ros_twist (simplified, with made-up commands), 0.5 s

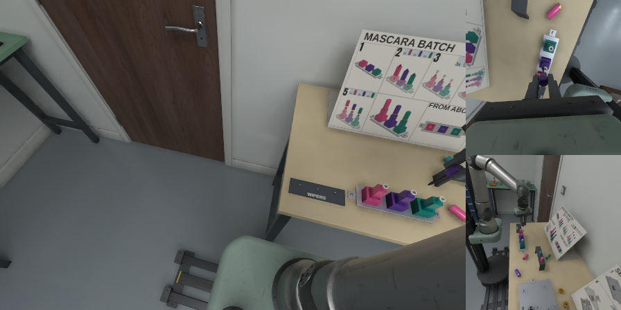R 338 -223 1050, 1 0 -100, -94 -34 0, 17. Base. Camera -1 169 1458, 51 14 -85, 27 -96 0

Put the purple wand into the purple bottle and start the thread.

twist: {linear: {x: -0.014, y: 0.018, z: -0.039}, angular: {x: -0.01, y: 0.00, z: 0.20}}
gripper: {position: 0.012}
cmd_vel: {linear: {x: 0.000, y: 0.000}, angular: {z: 0.000}}
